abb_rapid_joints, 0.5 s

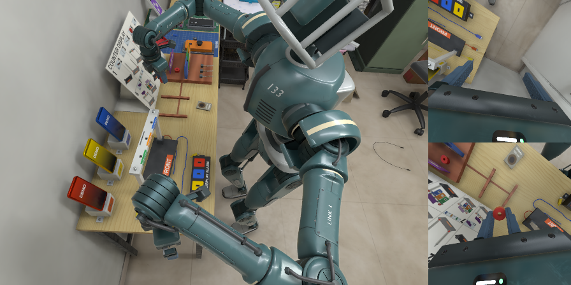R joints 86 64 -88 108 -89 101 14, 396 -327 202, -18 -10 -98, -50 86 0, 26. L joints 100 60 -84 102 98 -104 43, 444 306 313, -1 1 -100, 0 100 1, 110. Torso joints 465. Base. Camera 409 456 906, -18 -51 -84, -97 24 6
T_ROB_R: MoveAbsJ [86.3,64.2,-87.8,108.0,-88.8,100.8,13.8], vmax, fine, tool0;
T_ROB_R: g_MoveTo 25.5;
T_ROB_L: MoveAbsJ [100.3,60.1,-84.5,101.7,98.0,-103.8,42.6], vmax, fine, tool0;
T_ROB_L: g_MoveTo 110.0;
Set_torso [464.7];
Set_base [0.0,0.0,0.0];

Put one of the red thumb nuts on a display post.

T_ROB_R: MoveAbsJ [88.8,49.5,-85.4,104.4,-87.0,104.8,12.9], vmax, fine, tool0;
T_ROB_R: g_MoveTo 0.2;
T_ROB_L: MoveAbsJ [100.3,60.1,-84.5,101.8,98.0,-103.8,42.7], vmax, fine, tool0;
Set_base [-0.1,-0.1,0.0];
